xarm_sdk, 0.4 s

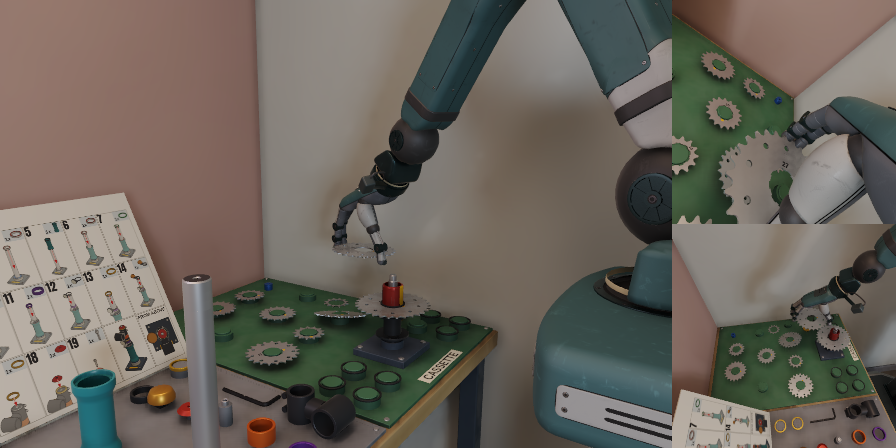R 549 -157 159, 5 -4 -100, 95 -31 6, 96, tips 16 -20 119, 21 100 125, 4 101 126. Base. Camera 18 632 405, 58 -79 -20, -81 -59 -1
arm.set_servo_cartesian([548.8, -157.2, 158.8, 176.4, 1.2, 71.9])
arm.set_gripper_position(850)
arm.move_thumb(15.9, -20.2, 118.6)
arm.move_index(21.3, 99.7, 125.2)
arm.move_middle(4.1, 101.1, 125.6)
base.move(0.0, 0.0, 0.0)

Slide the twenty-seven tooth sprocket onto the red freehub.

arm.set_servo_cartesian([491.1, -132.2, 160.0, 176.7, 1.0, 72.7])
arm.set_gripper_position(801)
arm.move_thumb(15.6, -16.7, 119.8)
arm.move_index(21.1, 94.8, 126.2)
arm.move_middle(4.1, 97.6, 126.0)
base.move(-0.1, 0.0, 0.0)
